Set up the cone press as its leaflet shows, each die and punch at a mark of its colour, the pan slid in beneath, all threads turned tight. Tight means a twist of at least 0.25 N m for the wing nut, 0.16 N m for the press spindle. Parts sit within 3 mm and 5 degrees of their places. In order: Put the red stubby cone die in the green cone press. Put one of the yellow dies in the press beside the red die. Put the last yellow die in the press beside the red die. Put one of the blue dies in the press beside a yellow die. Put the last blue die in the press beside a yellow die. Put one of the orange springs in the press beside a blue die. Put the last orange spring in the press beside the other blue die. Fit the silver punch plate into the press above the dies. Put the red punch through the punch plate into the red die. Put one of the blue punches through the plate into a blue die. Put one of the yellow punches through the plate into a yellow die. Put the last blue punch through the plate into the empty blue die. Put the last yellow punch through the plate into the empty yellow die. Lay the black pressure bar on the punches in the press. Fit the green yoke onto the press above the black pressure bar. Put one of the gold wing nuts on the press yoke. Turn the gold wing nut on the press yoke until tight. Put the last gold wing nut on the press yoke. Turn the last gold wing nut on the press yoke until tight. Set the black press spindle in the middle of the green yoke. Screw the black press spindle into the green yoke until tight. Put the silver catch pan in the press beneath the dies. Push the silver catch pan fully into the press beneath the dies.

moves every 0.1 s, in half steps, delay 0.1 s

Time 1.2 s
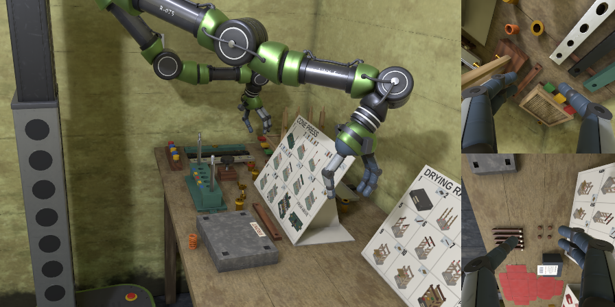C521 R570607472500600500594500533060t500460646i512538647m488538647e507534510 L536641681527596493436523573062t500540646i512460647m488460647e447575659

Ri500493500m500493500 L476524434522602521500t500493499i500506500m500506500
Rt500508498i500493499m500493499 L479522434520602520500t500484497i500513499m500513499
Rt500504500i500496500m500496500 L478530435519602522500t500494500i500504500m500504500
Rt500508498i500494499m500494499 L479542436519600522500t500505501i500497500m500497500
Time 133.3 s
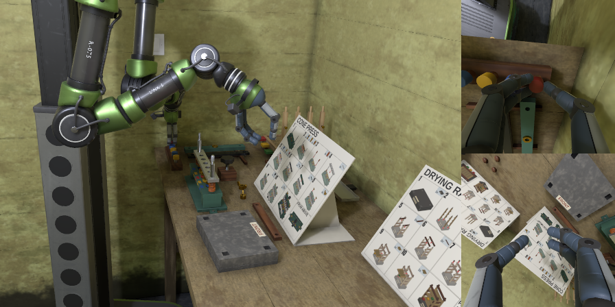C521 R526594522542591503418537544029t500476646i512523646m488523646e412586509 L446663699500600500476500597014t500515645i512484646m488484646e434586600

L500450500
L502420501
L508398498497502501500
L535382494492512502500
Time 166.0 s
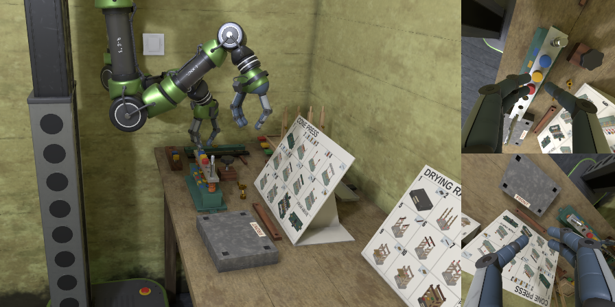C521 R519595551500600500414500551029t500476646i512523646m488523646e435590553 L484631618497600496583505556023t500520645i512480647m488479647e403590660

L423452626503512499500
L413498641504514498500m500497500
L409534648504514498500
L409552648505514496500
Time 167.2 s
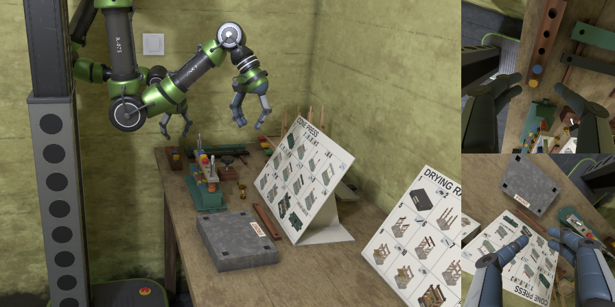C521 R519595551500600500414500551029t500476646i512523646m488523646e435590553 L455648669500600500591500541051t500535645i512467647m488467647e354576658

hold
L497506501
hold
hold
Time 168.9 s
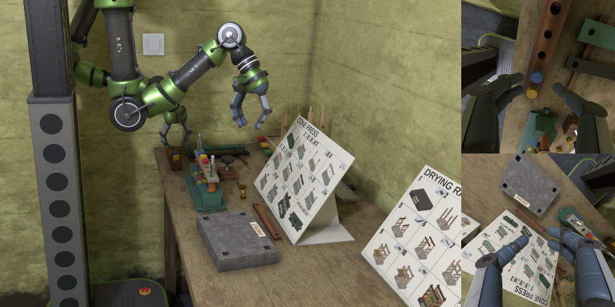C521 R519595551500600500414500551029t500476646i512523646m488523646e435590553 L454658669500600500591500541043t500531645i512470647m488471647e356577657

L498542499t500496500i500505500m500506500
L498524499t500496500i500505500m500506500
Lt500496500i500505500m500506500
Lt500496500i500505500m500506500
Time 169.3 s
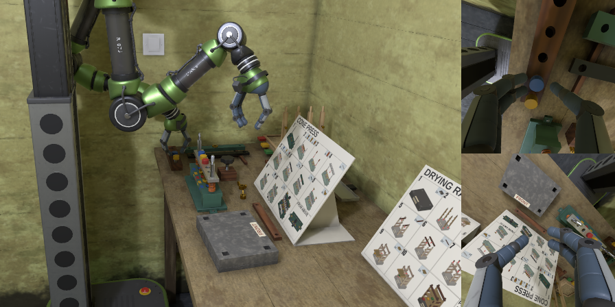C521 R519595551500600500414500551029t500476646i512523646m488523646e435590553 L454663669500600500591500540034t500527645i512475647m488477647e357578658

Lt500496500i500505500m500506500
Lt500496500i500505500m500506500
Lt500496500i500505500m500506500
Lt500496500i500505500m500506500
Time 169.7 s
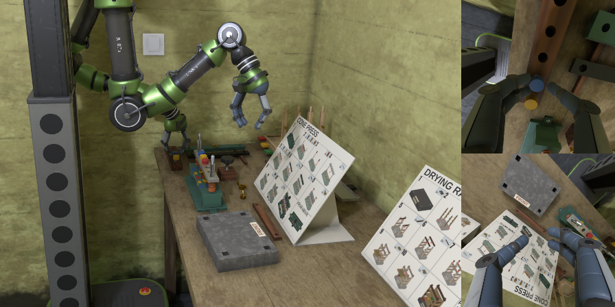C521 R519595551500600500414500551029t500476646i512523646m488523646e435590553 L454663669500600500591500540022t500522645i512482647m488484647e357578658

Lt500496500i500505500m500506499
Lt500496501i500505500m500506500
L499500502t500498499i500502499m500503499
Lt500492497i500506497m500507497
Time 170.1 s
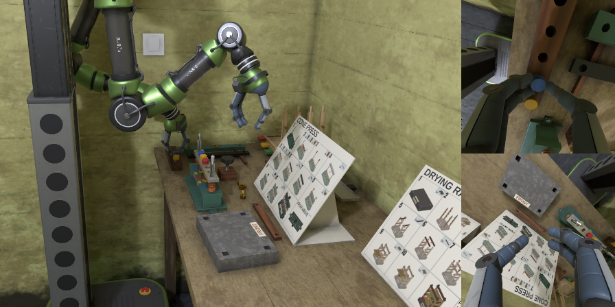C521 R519595551500600500414500551029t500476646i512523646m488523646e435590553 L454663669500600500591500540016t500519646i512484647m488488647e357578658

Lt500486494i500511496m500511495
Lt500485493i500512495m500512494
Lt500485494i500513495m500512495
hold
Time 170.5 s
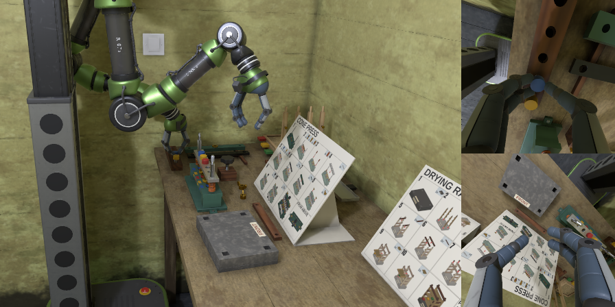C521 R519595551500600500414500551029t500476646i512523646m488523646e435590553 L454663669500600500591500541013t500517644i512485646m488489646e357578657

R494498494500502500500 L500494500
R482500469500512500500 L500474500
R463500436500524500500 L500448500
R442500395500538500500 L499416497
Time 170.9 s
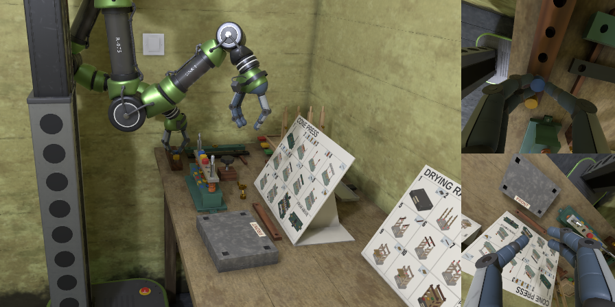C521 R518595549500600500416500554029t500476646i512523646m488523646e434590553 L454662669500600500591500541013t500517644i512485646m488489646e357578657

R426498371498546499500 L499388494
R425498373498546499500 L501362484
R435498391497540501500 L506344473
R456498428 L511340450499500502500
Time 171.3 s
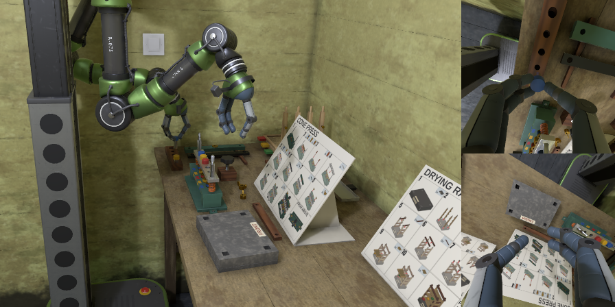C521 R506595529501600501432500573029t500476646i512523646m488523646e426590554 L455641667501600500591499541013t500517644i512485646m488489646e353576660

R477498461499514502500 L518346428
L526364400
R498500496 L533386376
L538416353
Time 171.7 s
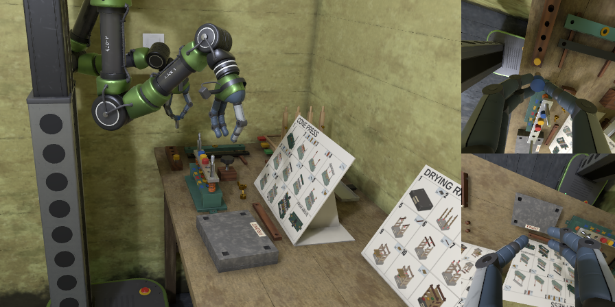C521 R504594524500600500436500577029t500476646i512523646m488523646e425590554 L458621657500600500591500540013t500517644i512485646m488489646e357578670

L540442335498500503500
L541468326
L544488321
L550506323498500503500
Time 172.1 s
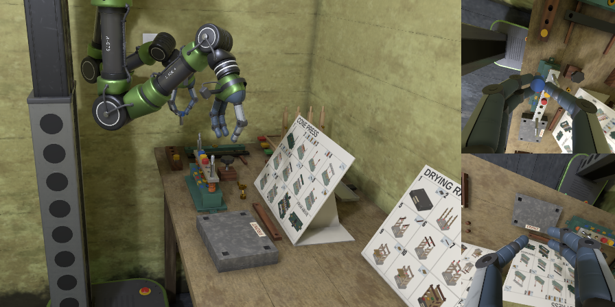C521 R504595524500600500436500577029t500476646i512523646m488523646e425590554 L464612633499600500591501540013t500517644i512485646m488489646e381586675

L557520327
L568534339498500503500
L581548353
L597564372
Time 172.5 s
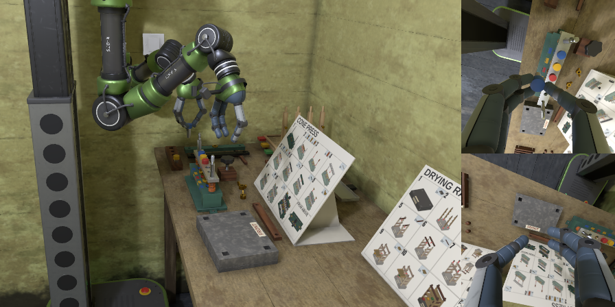C521 R504595524500600500436500577029t500476646i512523646m488523646e425590554 L474616607498600500591502540013t500517644i512485646m488489646e402590661

L605576394499500502500
L588582426497500501500
L563576455497500501500
L535556480
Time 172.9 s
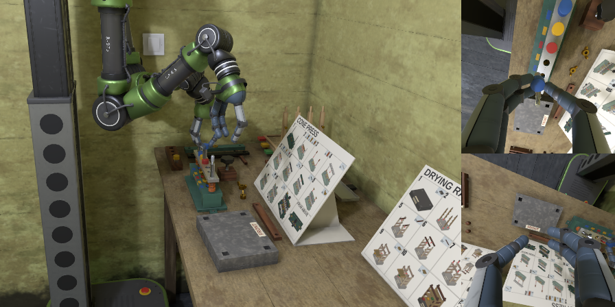C521 R504595524500600500436500577029t500476646i512523646m488523646e425590554 L489628590496600500591504540013t500517644i512485646m488489646e416588646

hold
hold
hold
hold
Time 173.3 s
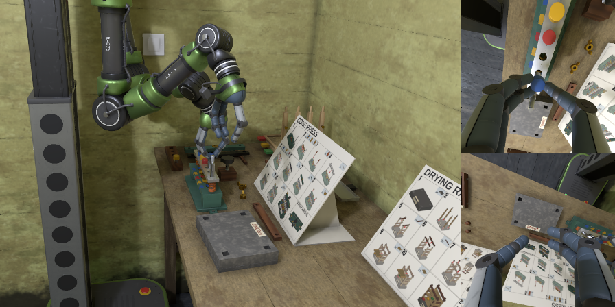C521 R504595524500600500436500577029t500476646i512523646m488523646e425590554 L492633589496600499591504540013t500517644i512485646m488489646e418588644

hold
Lt500487495i500514494
hold
hold
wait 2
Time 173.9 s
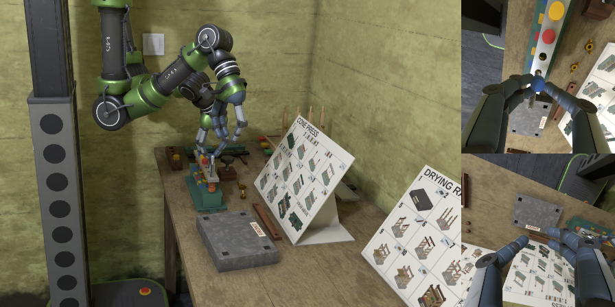C521 R504595524500600500436500577029t500476646i512523646m488523646e425590554 L492633589496600499591504540013t500517644i512485646m488489646e418588644

R496498502 L496498502
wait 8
L497500501
L497504501
L496510500
L497512498503500499500
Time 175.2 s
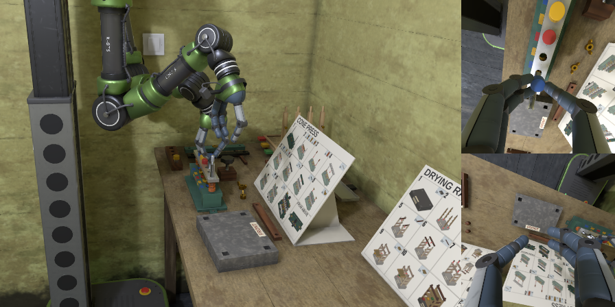C521 R504595524500600500436500577029t500476646i512523646m488523646e425590554 L492634589496600499591504540013t500517644i512485646m488489646e418588644

L497514498
L497514498
L497514501
L497512501
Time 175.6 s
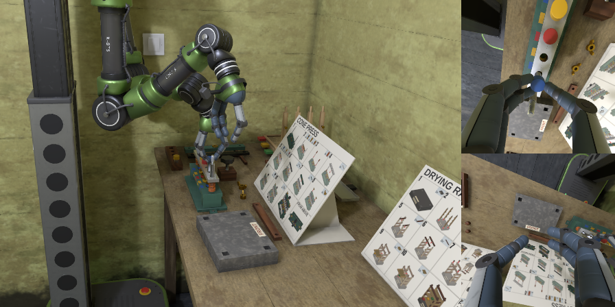C521 R504595524500600500436500577029t500476646i512523646m488523646e425590554 L491636588496600500591503540013t500517644i512485646m488489646e418588644

L496514502
L496516502
L496498502
Lm500510496
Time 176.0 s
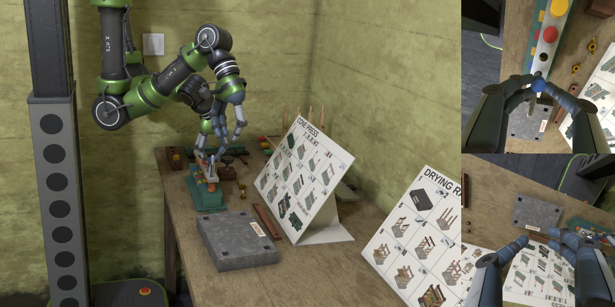C521 R504595524500600500436500577029t500476646i512523646m488523646e425590554 L492637588497600500591503540013t500518644i512486645m488490646e418587644

hold
hold
hold
hold
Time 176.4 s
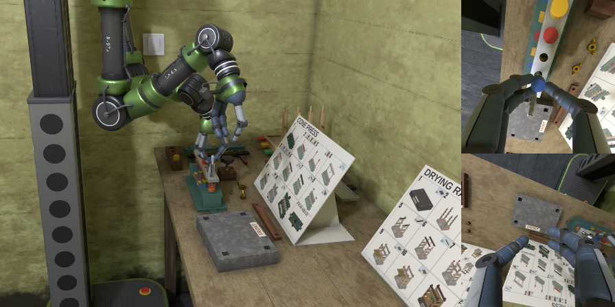C521 R504595524500600500436500577029t500476646i512523646m488523646e425590554 L492637588496600500591503540013t500518644i512486646m488490646e418588644

L496492502
L499488502
L499488502
hold
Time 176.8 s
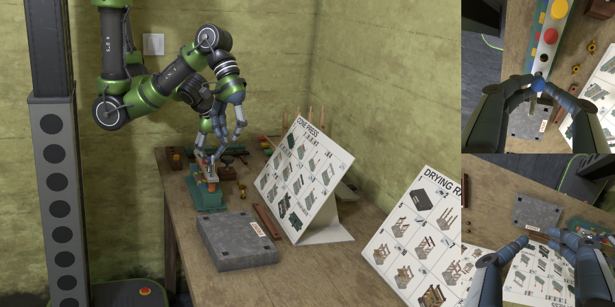C521 R504595524500600500436500577029t500476646i512523646m488523646e425590554 L491636588496600500591503540013t500518644i512486646m488490646e418588644

hold
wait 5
L497500501498500499500
L497504501495502497500
L496510502492502497500
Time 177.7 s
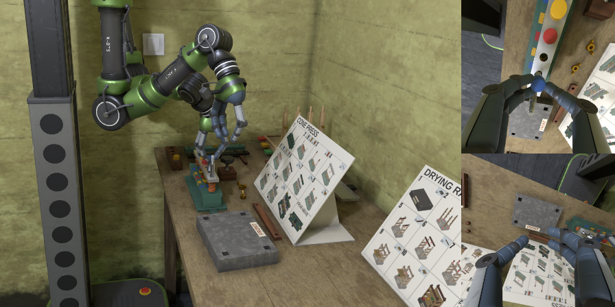C521 R504595524500600500436500577029t500476646i512523646m488523646e425590554 L491635588496600500591503540013t500518644i512486646m488490646e418588644

L496512502
L496514502497500498500
L499514502
L497498501500500500500
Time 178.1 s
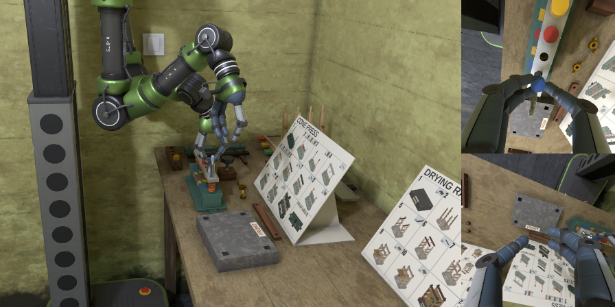C521 R504595524500600500436500577029t500476646i512523646m488523646e425590554 L491637588498600497592503540013t500518644i512486646m488490646e417588645

hold
hold
hold
hold
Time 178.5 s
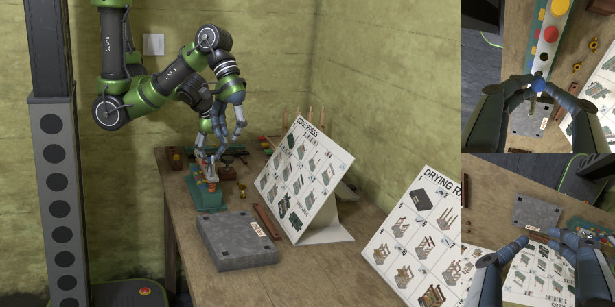C521 R504595524500600500436500577029t500476646i512523646m488523646e425590554 L491637588498600497592504540013t500518644i512486646m488490646e417588645

hold
L498494503
L499492502
L501492503
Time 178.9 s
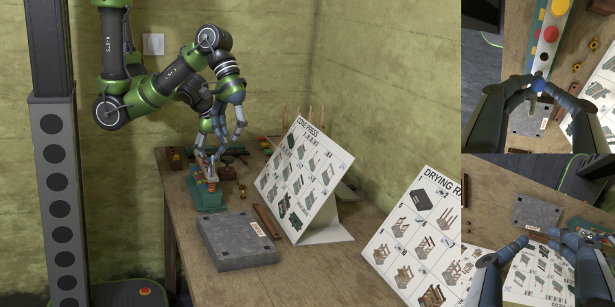C521 R504595524500600500436500577029t500476646i512523646m488523646e425590554 L491637588498600497592504539013t500518644i512486646m488490646e417588645

hold
L499496502
hold
hold
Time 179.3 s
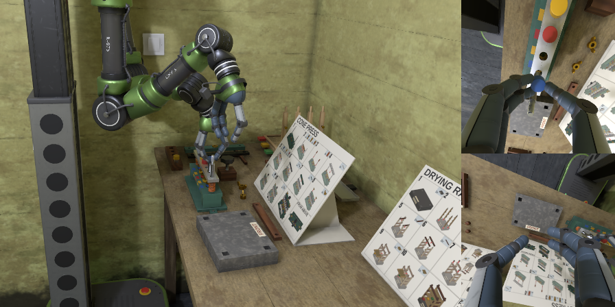C521 R504595524500600500436500577029t500476646i512523646m488523646e425590554 L492636588498600497592504540013t500518644i512486646m488490646e417588645

L497500501
L497504501
L496508500
L496512502
L496514502
L496516502
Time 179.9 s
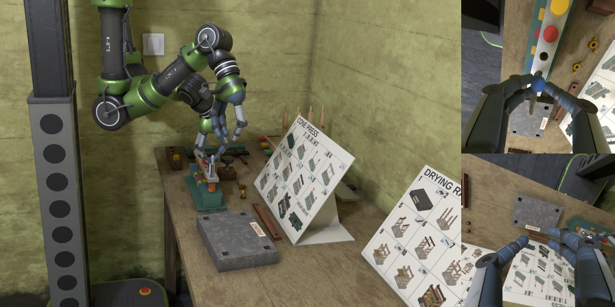C521 R504595524500600500436500577029t500476646i512523646m488523646e425590554 L492637588498600497592503539013t500518644i512486646m488490646e417588645

L497498501
hold
hold
hold
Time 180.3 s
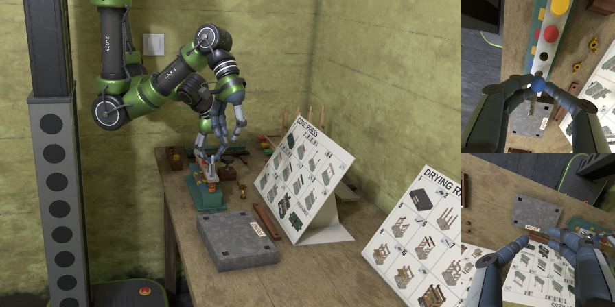C521 R504595524500600500436500577029t500476646i512523646m488523646e425590554 L491637588498600497592504539013t500518644i512486645m488490646e417588645

hold
L496498502
L496496502
L497494505
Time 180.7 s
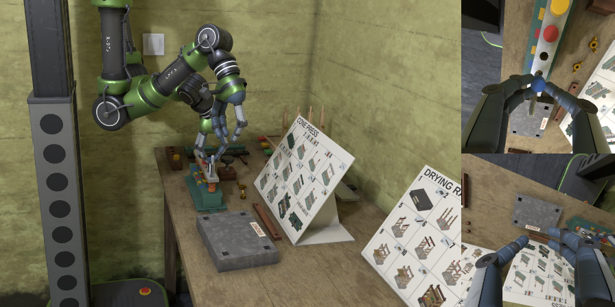C521 R504595524500600500436500577029t500476646i512523646m488523646e425590554 L491637588497600497592504540013t500518644i512486646m488490646e417588645

L500492504
L500492504
hold
hold
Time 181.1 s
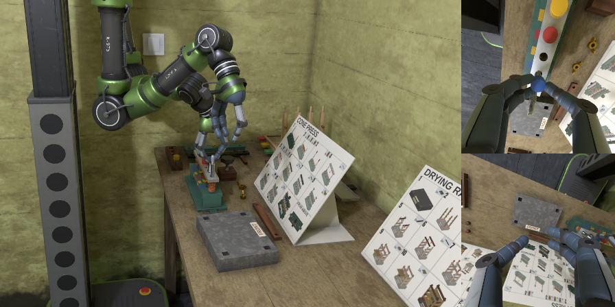C521 R504595524500600500436500577029t500476646i512523646m488523646e425590554 L492636588497600497592504540013t500518644i512486646m488490646e417588645

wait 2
L497500501
L497504501
L497510501
L497512501
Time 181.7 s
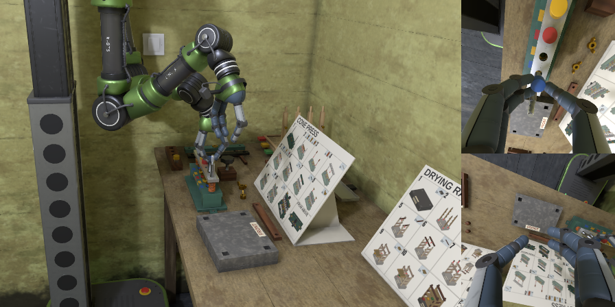C521 R504595524500600500436500577029t500476646i512523646m488523646e425590554 L492636588498600497592504540013t500518644i512486646m488490646e417588645

L497514501
L496514502
L496498502
Li500512496m500509497
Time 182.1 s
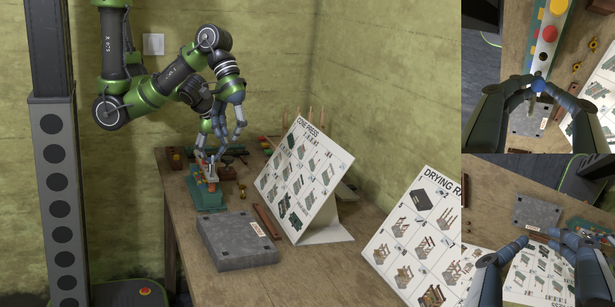C521 R504595524500600500436500577029t500476646i512523646m488523646e425590554 L492637588498600497592503539013t500518644i512486645m488490646e417588645

hold
hold
hold
hold
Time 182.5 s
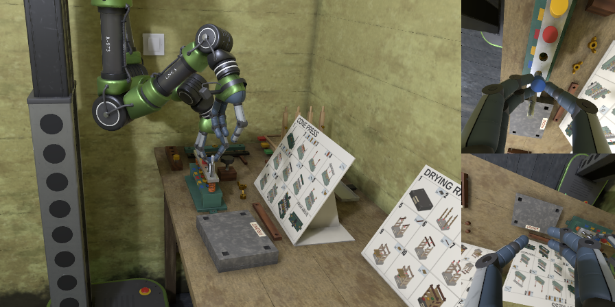C521 R504595524500600500436500577029t500476646i512523646m488523646e425590554 L492637588497600497592504540013t500518644i512485646m488490646e417588645

L496494502
L499488502499498497500
L499488502
hold
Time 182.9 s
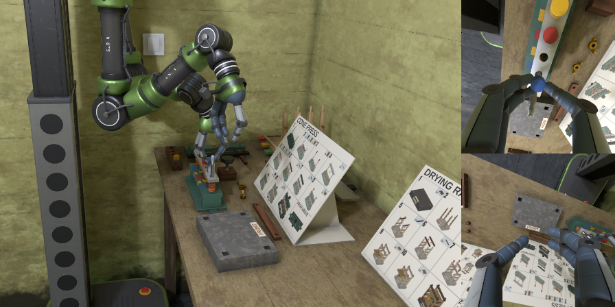C521 R504595524500600500436500577029t500476646i512523646m488523646e425590554 L491636588498600497592503540013t500518644i512485646m488489646e417588645

L497494501500500500500
hold
hold
hold
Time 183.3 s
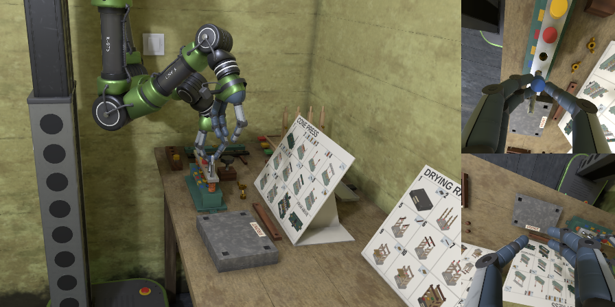C521 R504595524500600500436500577029t500476646i512523646m488523646e425590554 L492635588498600497592503540013t500518644i512485646m488489646e417588645

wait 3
L497500501
L496504500503500499500
L494508498504500500500
L494510498
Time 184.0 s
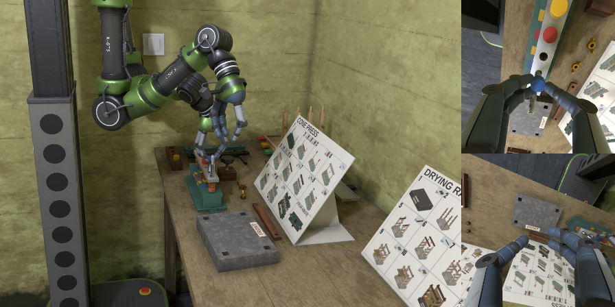C521 R504595524500600500436500577029t500476646i512523646m488523646e425590554 L491636588498600497592503540013t500518644i512485646m488489646e417588645

L494512501
L496512502
L496514502
L496498502
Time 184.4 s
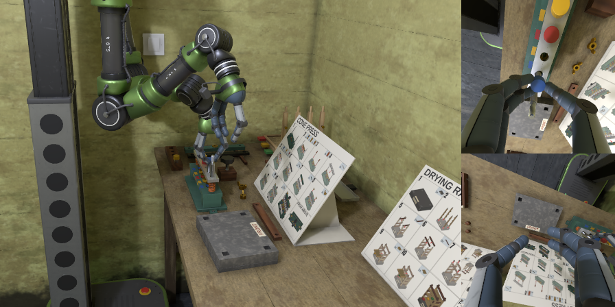C521 R504595524500600500436500577029t500476646i512523646m488523646e425590554 L491637588498600498592502540013t500518644i512485646m488489646e417588645

hold
hold
hold
hold
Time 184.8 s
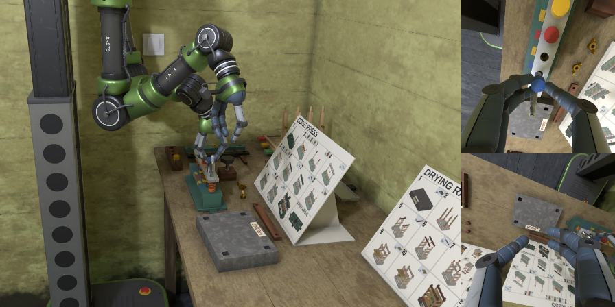C521 R504595524500600500436500577029t500476646i512523646m488523646e425590554 L491637588498600499592503540013t500518644i512485646m488489646e417588645

hold
L498494506
L500492507
hold
